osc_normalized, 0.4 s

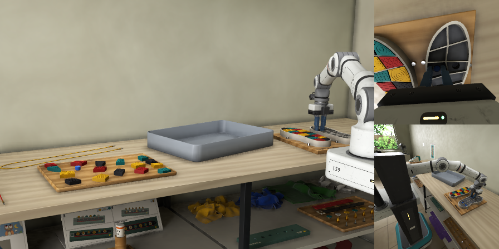R -328 -637 50, 0 0 -100, -99 14 0, 22. Base. Camera 1292 1014 492, -47 -86 -19, -88 48 1

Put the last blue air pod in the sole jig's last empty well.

[0.059, 0.006, 0.229, -0.002, 0.001, -0.014, 0.46, 0.000, 0.000, 0.000]
